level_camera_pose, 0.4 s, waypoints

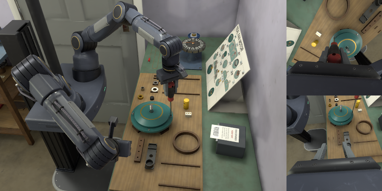R -129 746 594, 12 71 70, 99 0 -16, 50. L 70 758 880, 0 100 0, -91 0 -41, 33. Base. Camera 958, -4 66 75, 100 6 0
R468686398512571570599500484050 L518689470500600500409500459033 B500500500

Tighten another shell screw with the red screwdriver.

L518691470500600500415500553000
